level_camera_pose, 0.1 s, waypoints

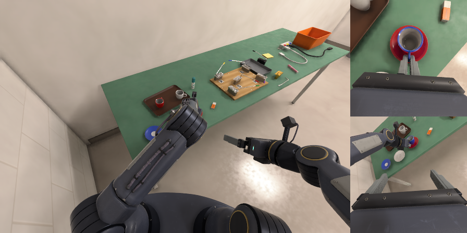R 236 456 269, -33 65 68, 93 34 12, 110. L 111 698 591, 18 87 46, 93 0 -36, 5. Camera 741, 0 77 64, 100 0 0
R559614317467565568593534512110 L528674398518587546593500464005

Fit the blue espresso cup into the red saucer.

L528675398517587546594500465030
